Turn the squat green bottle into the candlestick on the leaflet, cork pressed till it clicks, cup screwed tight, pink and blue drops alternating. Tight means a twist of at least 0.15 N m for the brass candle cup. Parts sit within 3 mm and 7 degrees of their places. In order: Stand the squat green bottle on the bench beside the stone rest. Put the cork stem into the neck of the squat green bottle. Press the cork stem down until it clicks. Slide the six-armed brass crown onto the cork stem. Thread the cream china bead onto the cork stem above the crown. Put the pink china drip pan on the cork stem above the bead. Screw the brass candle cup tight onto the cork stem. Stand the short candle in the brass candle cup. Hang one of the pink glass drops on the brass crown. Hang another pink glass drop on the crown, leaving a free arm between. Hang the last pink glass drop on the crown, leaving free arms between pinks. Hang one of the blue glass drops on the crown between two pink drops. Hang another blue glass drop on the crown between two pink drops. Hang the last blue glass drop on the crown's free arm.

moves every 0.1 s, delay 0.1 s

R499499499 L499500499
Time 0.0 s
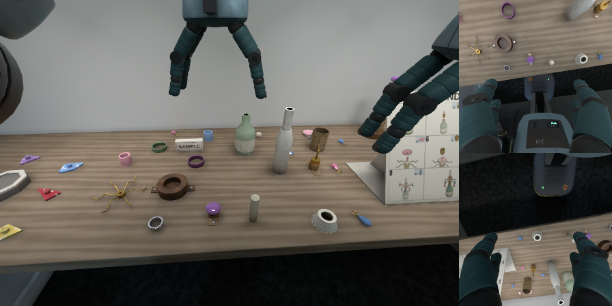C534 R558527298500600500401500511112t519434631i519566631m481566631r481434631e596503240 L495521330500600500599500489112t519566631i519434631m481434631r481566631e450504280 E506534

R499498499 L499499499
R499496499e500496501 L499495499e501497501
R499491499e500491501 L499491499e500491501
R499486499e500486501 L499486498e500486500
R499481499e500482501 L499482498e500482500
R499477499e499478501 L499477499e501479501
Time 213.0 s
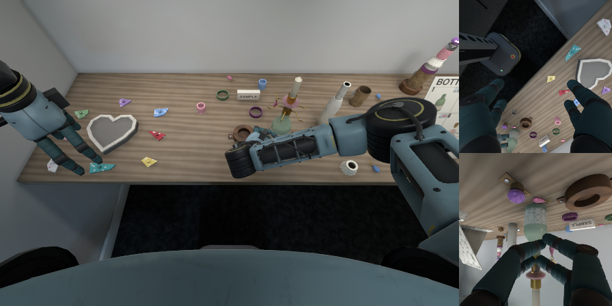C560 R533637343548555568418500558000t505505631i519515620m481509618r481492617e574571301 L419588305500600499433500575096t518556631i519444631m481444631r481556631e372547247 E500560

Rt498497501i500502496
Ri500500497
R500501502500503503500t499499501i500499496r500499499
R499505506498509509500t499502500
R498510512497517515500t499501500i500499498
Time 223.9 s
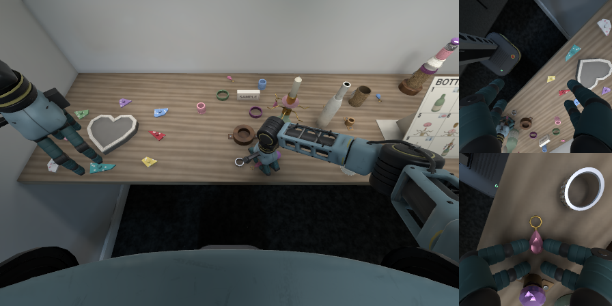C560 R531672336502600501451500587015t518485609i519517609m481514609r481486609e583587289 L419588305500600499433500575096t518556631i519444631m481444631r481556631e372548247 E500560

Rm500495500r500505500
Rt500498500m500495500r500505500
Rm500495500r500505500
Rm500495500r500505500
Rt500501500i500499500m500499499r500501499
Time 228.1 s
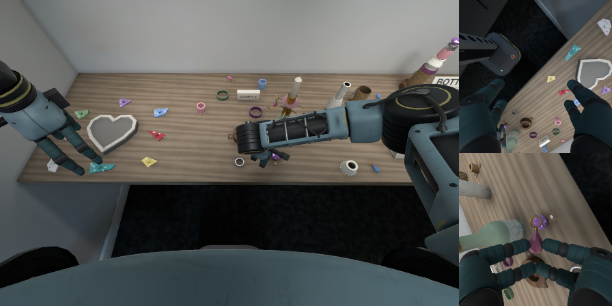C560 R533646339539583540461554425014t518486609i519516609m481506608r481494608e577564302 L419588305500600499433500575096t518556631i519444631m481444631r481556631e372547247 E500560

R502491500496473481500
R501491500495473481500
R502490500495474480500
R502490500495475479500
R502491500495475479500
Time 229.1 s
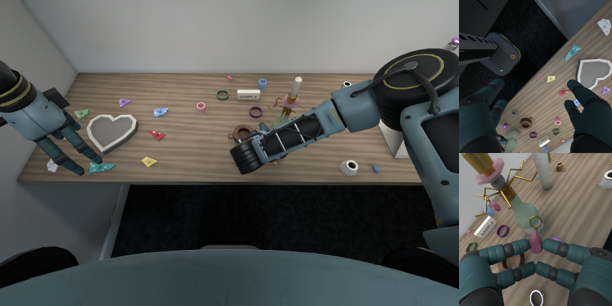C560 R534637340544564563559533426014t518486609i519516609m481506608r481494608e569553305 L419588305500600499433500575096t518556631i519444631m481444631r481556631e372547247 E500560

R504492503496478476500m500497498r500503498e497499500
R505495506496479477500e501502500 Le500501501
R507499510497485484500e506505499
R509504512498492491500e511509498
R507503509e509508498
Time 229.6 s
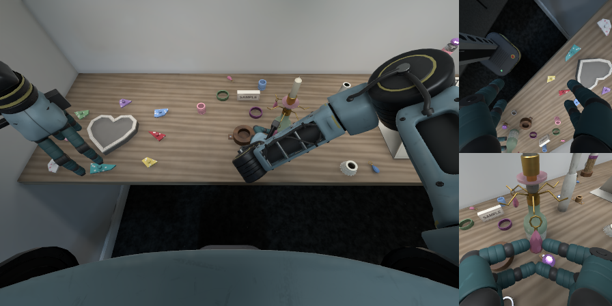C560 R536635343543553573586502448014t518486609i519516609m481506608r481494608e568553306 L419588305500600499433500575096t518556631i519444631m481444631r481556631e372547247 E500560

R504502504i500496498m500498499r500502499e505505499
Rt500501499i500497498m500499499r500501499e503504499
hold
hold
hold
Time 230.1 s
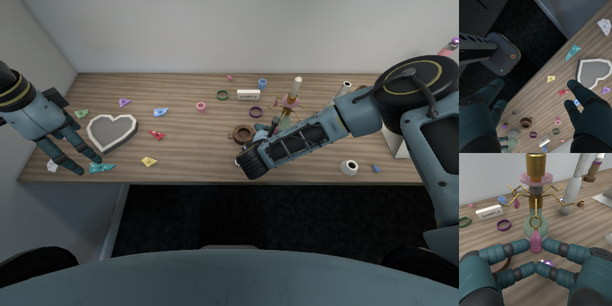C560 R537636345543553574587499450014t518486609i519516609m481506608r481493608e571556305 L419588305500600499433500575096t518556631i519444631m481444631r481556631e372547247 E500560

hold
R503503503501500500500
R506505507502500499500e502507499
R507508511e507513497
R508509511e512517495
R507509509e511515495
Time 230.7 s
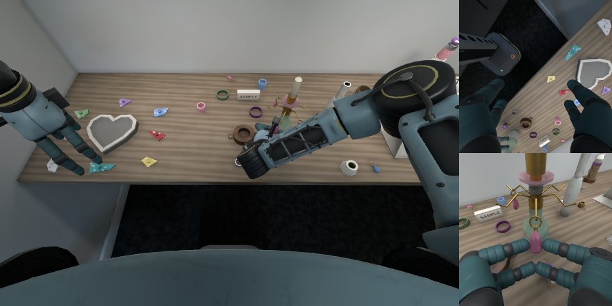C560 R538637347543551574587499450014t518485609i519516609m481507608r481493608e571558305 L419588305500600499433500575096t518556631i519444631m481444631r481556631e372547247 E500560

R506509506e507512496
R504505504e503507498
Rt500502500i500498499
R501500500t500501500i500499500m500499500r500501500
Rt500499500i500501500m500501500r500499500
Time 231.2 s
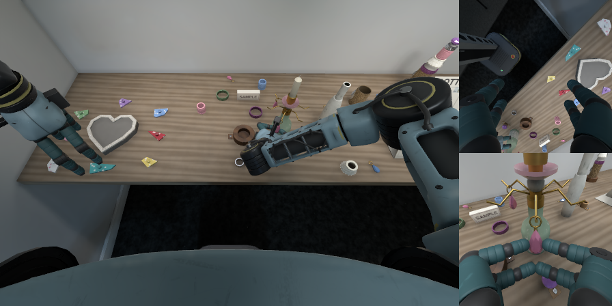C560 R540641351543551574587499450014t518485609i519516609m481507608r481493608e574563303 L419588305500600499433500575096t518556631i519444631m481444631r481556631e372548247 E500560

Rt500496500i500503500m500504500r500496500
Rt500494500i500505500m500506500r500494500
Rt500491499i500509500m500514500r500486500
Rt500496500i500505500
Ri500501500
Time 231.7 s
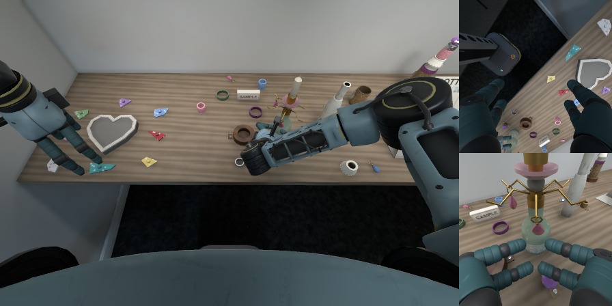C560 R540641351543551574587500450022t518481609i519519609m481511608r481489608e574563303 L419588305500600499433500575096t518556631i519444631m481444631r481556631e372547247 E500560

Rr500496500
hold
hold
hold
hold
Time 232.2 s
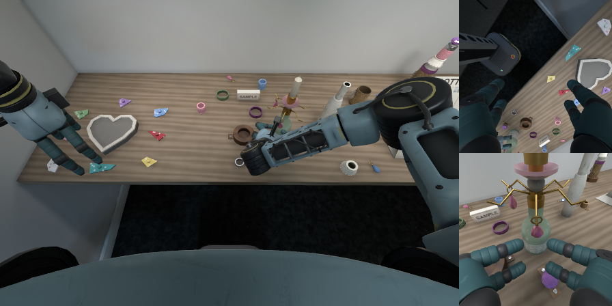C560 R540641351543551574587500450028t518478609i519522609m481522609r481479609e574563303 L419588305500600499433500575096t518556631i519444631m481444631r481556631e372547247 E500560

hold
hold
hold
hold
hold
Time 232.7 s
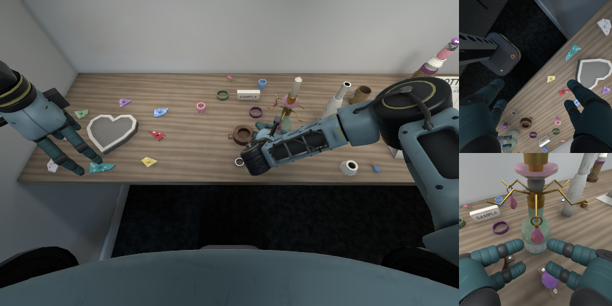C560 R540641351543551574587500450027t518478609i519522609m481522609r481479609e574563303 L419588305500600499433500575096t518556631i519444631m481444631r481556631e372547247 E500560

hold
hold
hold
hold
hold
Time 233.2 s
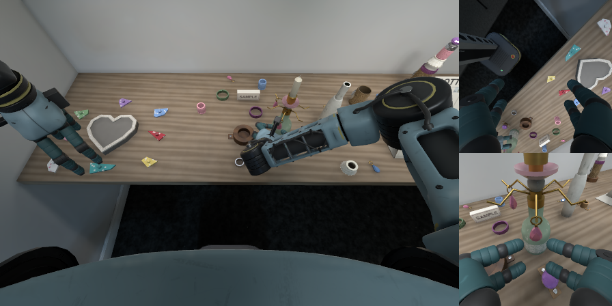C560 R540641351543551574587500450027t518478609i519522609m481522609r481479609e574563303 L419588305500600499433500575096t518556631i519444631m481444631r481556631e372547247 E500560

hold
hold
hold
hold
R498498494
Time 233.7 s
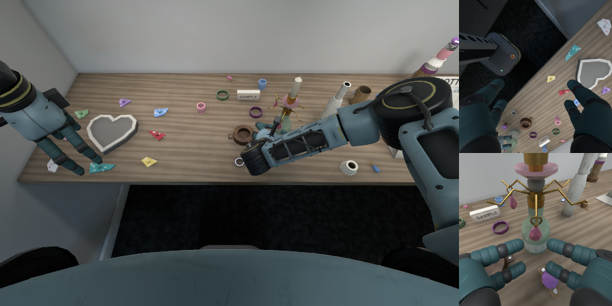C560 R540641351543551574587500450027t518478609i519522609m481522609r481479609e574563303 L419588305500600499433500575096t518556631i519444631m481444631r481556631e372547247 E500560

R495495489
R492493484
R490491481
R491492483
R494494487
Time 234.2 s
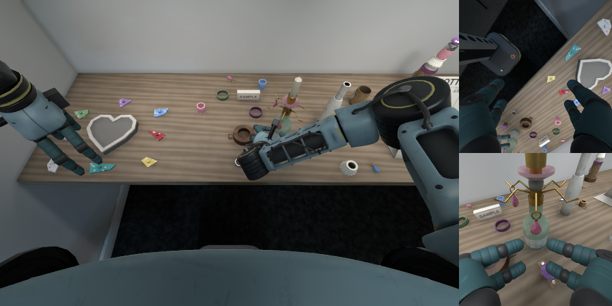C560 R537639346543551575587500450027t518478609i519522609m481522609r481479609e574563303 L419588305500600499433500575096t518556631i519444631m481444631r481556631e372547247 E500560

R497497491
R498498493
hold
hold
hold
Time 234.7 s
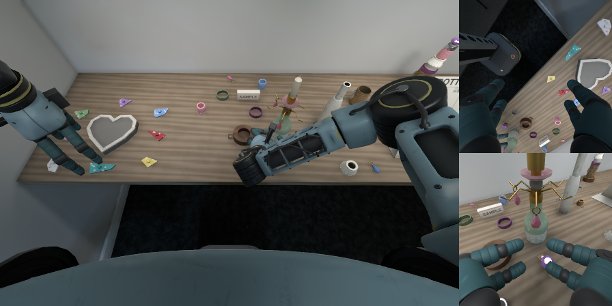C560 R535637342543551575587500450027t518478609i519522609m481522609r481479609e572563303 L419588305500600499433500575096t518556631i519444631m481444631r481556631e372547247 E500560

Rm500500501r500499501
Rt500507507i500499508m500499508r500501508
Rt500520514i500495521m500495521r500505521
Rt500534515i500492527m500492528r500508527
Rt500544506i500490523m500490523r500510523
Rt500541494r500509513
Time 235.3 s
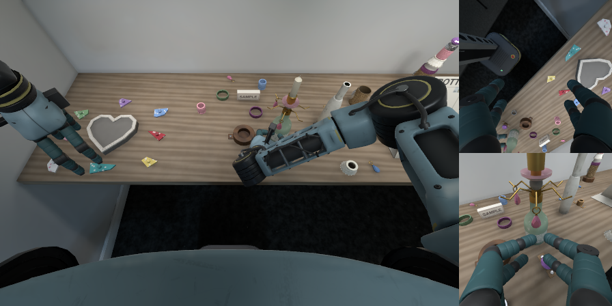C560 R535637342543551574587500450001t518501626i519519632m481519632r481482631e572563303 L419588305500600499433500575096t518556631i519444631m481444631r481556631e372547247 E500560

hold
Rt500518490i500489500m500496501
Rt498512491i500485498m500497499r500503498
Rt492500497i500481490m500497491r500502491
Rt486487502i500483476m500500477r500500477
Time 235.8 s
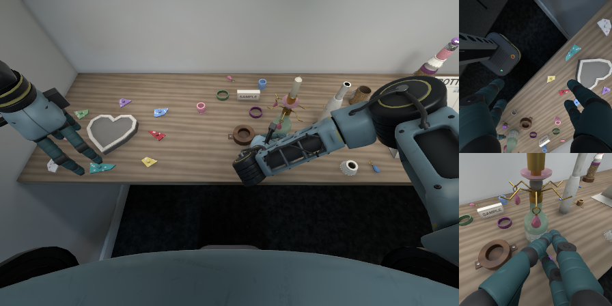C560 R535637342543551574587500450000t518519629i519530641m481511639r481489639e572563303 L419588305500600499433500575096t518556631i519444631m481444631r481556631e372547247 E500560

Rt486484501i500486467m500503470r500497469
Rt491485502i500489472m500505474
Rt497492501i500498484
Rt497495500i500502495m500501492r500497493
Rt498499500i500502497m500501497r500498497
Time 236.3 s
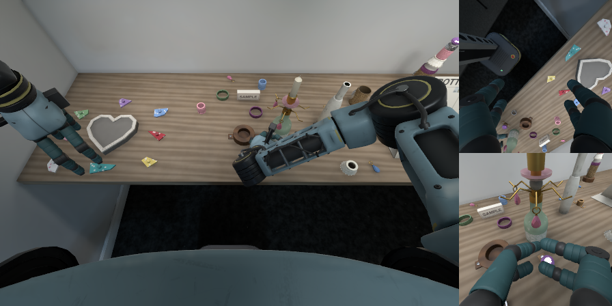C560 R535637342543551574587500450000t503502631i519513611m481512609r481489609e572563303 L419588305500600499433500575096t518556631i519444631m481444631r481556631e372547247 E500560

R501499499500501501500i500500497m500500498r500499498
R499497500501505506500i500499496m500501499
R498495500502510512500t499500500i500498497
R495492501503517520500t499499501
R494490501504523526500
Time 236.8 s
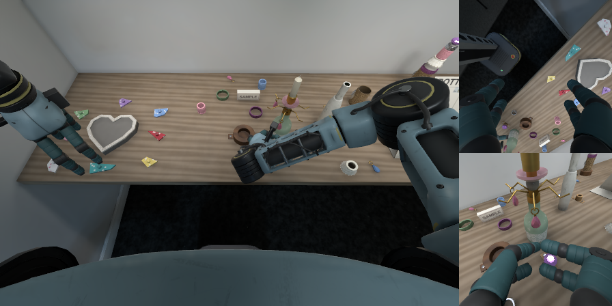C560 R534636342544554572582508444000t502501631i519514606m481513606r481487606e573563303 L419588305500600499433500575096t518556631i519444631m481444631r481556631e372547247 E500560

R493489501505526530500
R493488502506528531500
R493489502506528530500
R493488502505529530500
R493489502505529529500
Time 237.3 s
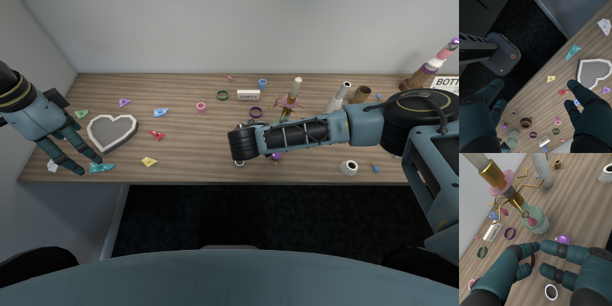C560 R531632343543568560546540421000t501500632i519513606m481513606r481487605e578566301 L419588305500600499433500575096t518556631i519444631m481444631r481556631e372547247 E500560

R493488502505530529500
R493489502505530528500
R493489501504531528500
R493489501504531527500
R493489501503532527500
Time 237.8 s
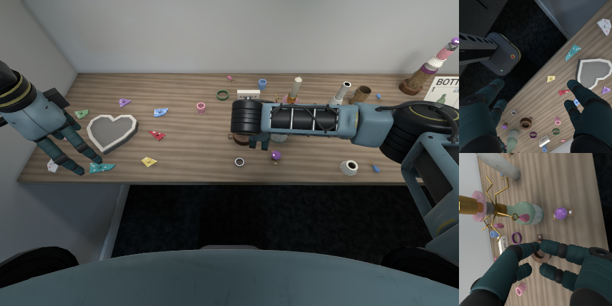C560 R527627344533583545478553419000t501500632i519513606m481513606r481487605e581570299 L419588305500600499433500575096t518556631i519444631m481444631r481556631e372547247 E500560

R494489501502532526500
R494489502502533526500
R494489502501533526500
R494489501500533525500
R494489501500533525500
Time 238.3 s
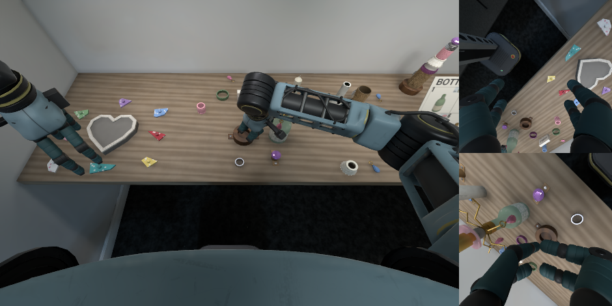C560 R523622345517592535423534447000t501500632i519513606m481513606r481487605e584574296 L419588305500600499433500575096t518556631i519444631m481444631r481556631e372547247 E500560

R494490501499533524500
R495491501499528521500e505507494
R497493500499522516500e505503496
R498495500500514511500e504502497
R499497499500509507500
